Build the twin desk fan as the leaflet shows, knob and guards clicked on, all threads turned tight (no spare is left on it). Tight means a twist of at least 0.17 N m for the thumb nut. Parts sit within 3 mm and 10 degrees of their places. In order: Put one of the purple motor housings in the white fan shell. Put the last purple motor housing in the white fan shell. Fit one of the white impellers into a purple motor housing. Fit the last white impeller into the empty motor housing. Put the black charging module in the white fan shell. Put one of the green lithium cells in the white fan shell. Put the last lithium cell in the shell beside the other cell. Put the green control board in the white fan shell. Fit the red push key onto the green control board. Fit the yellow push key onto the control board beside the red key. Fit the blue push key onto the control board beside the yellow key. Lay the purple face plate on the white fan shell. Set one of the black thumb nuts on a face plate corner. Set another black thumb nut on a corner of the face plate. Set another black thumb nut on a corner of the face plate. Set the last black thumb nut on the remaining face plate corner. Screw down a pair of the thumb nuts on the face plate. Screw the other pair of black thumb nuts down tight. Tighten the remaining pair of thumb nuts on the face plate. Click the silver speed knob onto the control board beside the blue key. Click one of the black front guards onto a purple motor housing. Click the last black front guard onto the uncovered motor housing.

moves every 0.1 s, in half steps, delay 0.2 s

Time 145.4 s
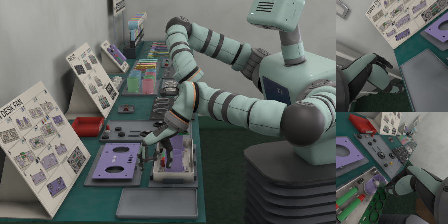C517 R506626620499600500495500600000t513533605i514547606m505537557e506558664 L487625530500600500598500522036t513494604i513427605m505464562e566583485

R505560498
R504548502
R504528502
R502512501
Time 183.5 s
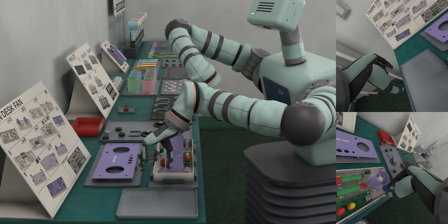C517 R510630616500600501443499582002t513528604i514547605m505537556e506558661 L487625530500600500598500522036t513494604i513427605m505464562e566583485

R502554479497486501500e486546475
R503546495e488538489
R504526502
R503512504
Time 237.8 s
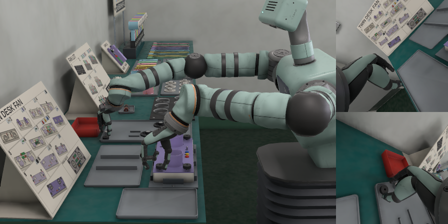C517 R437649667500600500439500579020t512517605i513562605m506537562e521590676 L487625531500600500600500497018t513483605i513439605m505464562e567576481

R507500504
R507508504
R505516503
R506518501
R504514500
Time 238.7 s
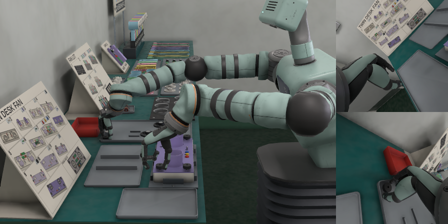C517 R437654668500600500439500579018t512518604i513561605m506537562e521593676 L487625531500600500600500497018t513483605i513439605m505464562e567576481

Rt501504500i500496500
Rt501504500
Rt501504500i500496500
Rt500504500i500496500
Rt500499500i500500501
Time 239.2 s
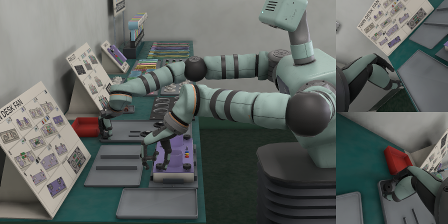C517 R437654667500600500439500579014t512521604i513558605m506537562e521593676 L487625531500600500600500497018t513483605i513439605m505464562e567576481

Rt500503499i500497499m500500499
Rm500500497
Rt501505499i501495499
Rm500500497
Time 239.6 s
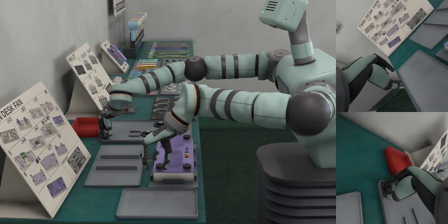C517 R437654668500600500439500579012t512522604i513557606m506537562e521593676 L487625531500600500600500497018t513483605i513439605m505464562e567576481

hold
Ri500496499
Rm500500499
R504494502 L503496504500498500500
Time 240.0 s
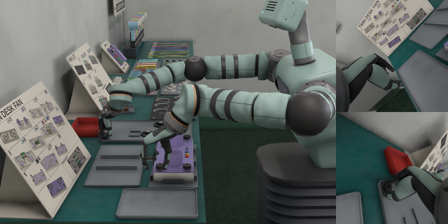C517 R437654668500600500439500579011t513523604i513556605m506537558e521593676 L487625531500600500600500497018t513483605i513439605m505464562e567576481

R504482502 L508496515500494500500
R506464501 L516496531500488500500
R512440499500494500500 L529498558500476500500
R521424495500486500500e507456539 L541498582500464500500
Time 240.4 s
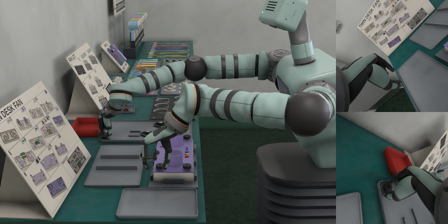C517 R437653667500600500439500579011t513523604i513556605m506537558e521592676 L487625532500600500600500499018t513483605i513439605m505464562e567576482

R540432484500472500500 L547496598500458500500e409506546
R557448475500458500500 L550502604500454500500
R572470469498446499500t500505499 L551516607498454499500
R578488466498440499500t500506499i501495499m500500499 L548532603499456497500
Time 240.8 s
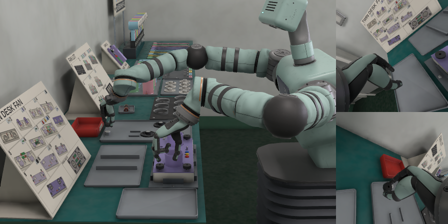C517 R441639665500600501430499571011t513523604i513556605m506537558e523582686 L495626548500600501597500523018t513483605i513439605m505464562e554578487

R567496469499450497500 L539534578498468499500
R552498477499462497500m500500499 L527528552498480499500e450468576
R545498478499466497500m500500499e505504516 L522528540501484498500e474400590
R546498476499464497500 L520526535501486498500e500338628
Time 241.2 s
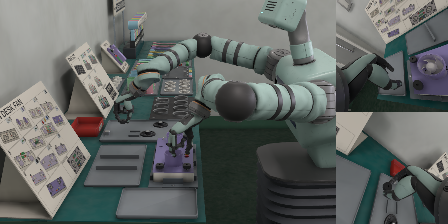C517 R456636658499600501408499539011t513523604i513556605m506537557e530575702 L505632568500600500586500551018t513483605i513439605m505464562e533575507

R561496473498454499500 L511520522500488500500e519350633
R576498465498442499500 L506516510500492500500e525400614
R582496459498436499500 L504506502500496500500e516452565
R583498457501436498500 Le505486521
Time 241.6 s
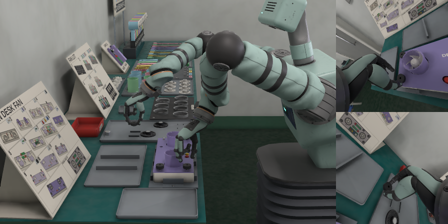C517 R469636652499600500400499505011t513524604i513556605m506537556e536575712 L508639576500600500580500561018t513483605i513439605m505464562e533544538

R576506458501440498500
R566510464499448497500
R550520476499462497500
R532522485498476499500
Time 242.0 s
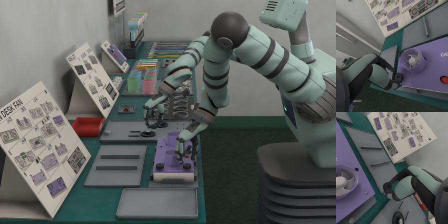C517 R485637643499600501408499460011t513524604i513556605m506537556e541575717 L508640576500600500579500562018t513483605i513439605m505464562e534542540

R517514493498488499500
R506504496
hold
hold
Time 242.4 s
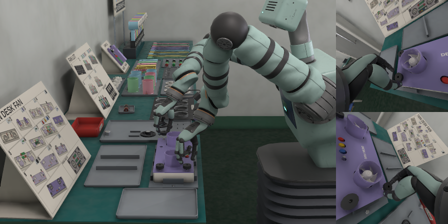C517 R491641641499600500416500446011t513524604i513556605m506537556e541577718 L508640576500600500579500561018t513483605i513439605m505464562e534542540

hold
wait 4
R499496497 L501498498
hold
hold
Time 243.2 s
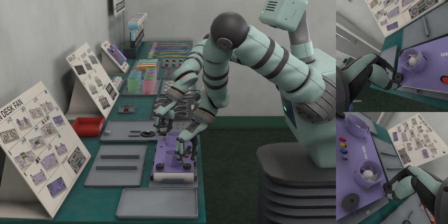C517 R491641640500600500416500446011t513524604i513556605m506537556e541577718 L508640576500600500579500561018t513483605i513439605m505464562e534542540

hold
L503498499
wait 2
R502498501
R501500503503500499500
R502506501
R503512499
